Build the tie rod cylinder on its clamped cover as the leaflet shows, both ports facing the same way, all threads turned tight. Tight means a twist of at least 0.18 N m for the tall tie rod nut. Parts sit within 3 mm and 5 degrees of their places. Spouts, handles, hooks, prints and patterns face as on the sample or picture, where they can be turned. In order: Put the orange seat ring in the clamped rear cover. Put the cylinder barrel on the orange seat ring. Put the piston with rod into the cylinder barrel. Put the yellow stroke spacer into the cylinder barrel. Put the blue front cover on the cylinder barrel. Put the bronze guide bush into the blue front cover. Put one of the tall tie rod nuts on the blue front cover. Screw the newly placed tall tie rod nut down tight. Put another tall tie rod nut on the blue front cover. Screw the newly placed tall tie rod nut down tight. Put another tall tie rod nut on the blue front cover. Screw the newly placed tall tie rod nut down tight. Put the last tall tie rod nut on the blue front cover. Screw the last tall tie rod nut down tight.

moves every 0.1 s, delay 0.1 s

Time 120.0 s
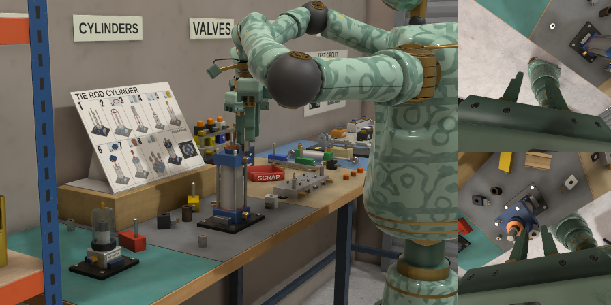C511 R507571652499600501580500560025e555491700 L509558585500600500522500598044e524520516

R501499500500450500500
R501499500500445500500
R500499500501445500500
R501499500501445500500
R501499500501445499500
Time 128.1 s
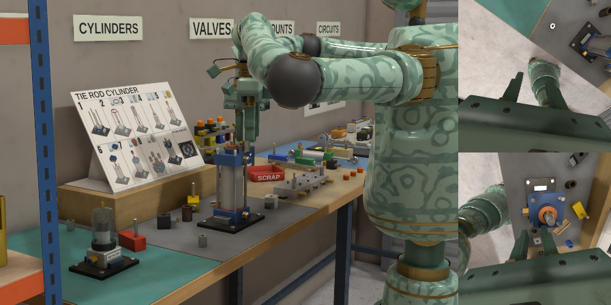C511 R507571652499600501404499528025e552514709 L509558585500600500522500598044e524520516

R501500499500445500500
R500500500501445500500
R500500500501444500500
R501500500501444500500
R501500500500445500500
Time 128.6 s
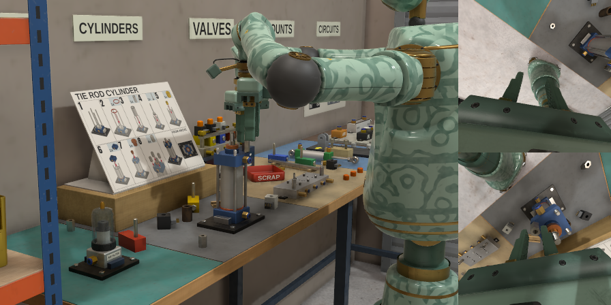C511 R507571652499600501425499434025e552524709 L509558585500600500522500598044e524520516

R501499500500445499500
R500500500501445499500
R500501500501445500500
R501501500500445500500e501522493
R501501500500444500500
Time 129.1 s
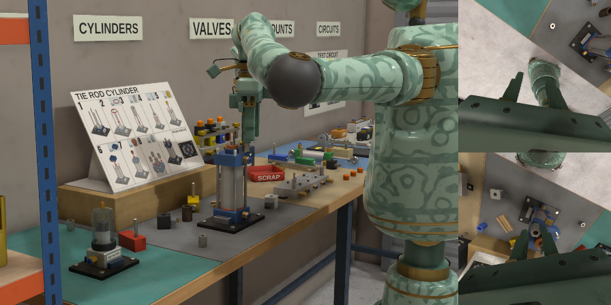C511 R507571652499600501516501401025e552532707 L509558585500600500522500598044e524520516

R501501500500444500500e501513495
R500501500500445500500e500503499
R500500499500457500500
R500499500500478500500
R501499500
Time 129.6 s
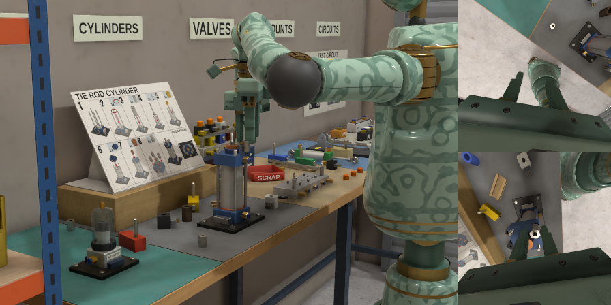C511 R507571652499600500589501455025e552539705 L509558585500600500522500598044e524520516

hold
R501500500501501500482
hold
R501500499500500500500
hold
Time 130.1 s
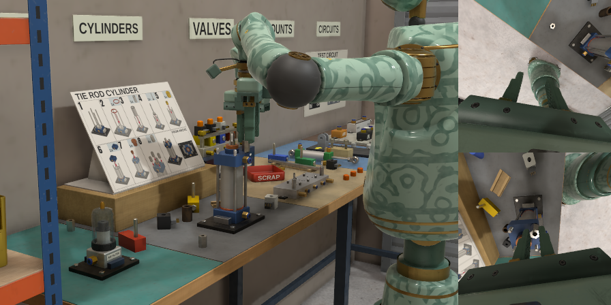C511 R507571652499600501592501460017e552539705 L509558585500600500522500598044e524520516

R501500499500512500500
R501500499500534500500
R501500499500550500500
R500500500500556501500
R500500500500556501500
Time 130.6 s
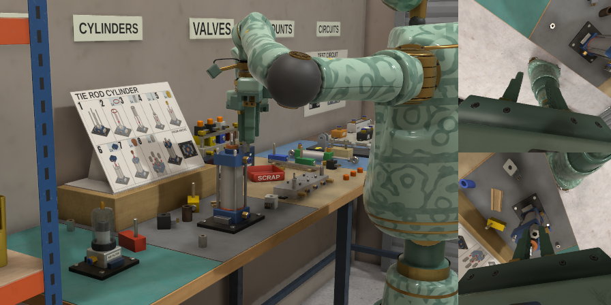C511 R507571652499600501560501420017e552534706 L510558585500600500522500598044e524520516

R500500500500556501500
R500500501500556500500
R499500501500556500500e500485502
R499500501500556501500
R499499502500556501500
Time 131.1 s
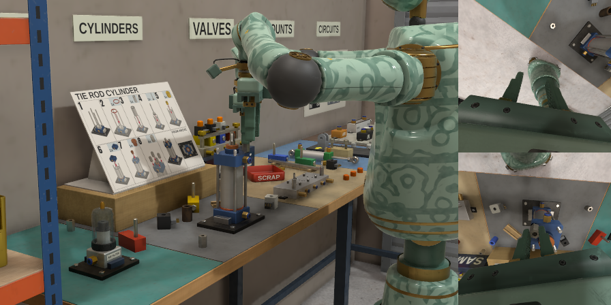C511 R508571651499600501464500407017e552525709 L510558585500600500522500598044e524520516

R500499502500556501500
R500499503500556500500
R500499503500556500500
R500499503501557500500
R501499503501556500500
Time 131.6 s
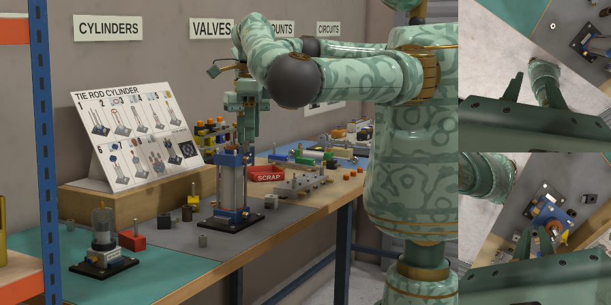C511 R507571651499600500402499482017e552515709 L509558585500600500522500598044e524520516

R501499503501556500500
R502499503501556500500
R502499503501556500500
R502499503500555500500
R503499503500555500500
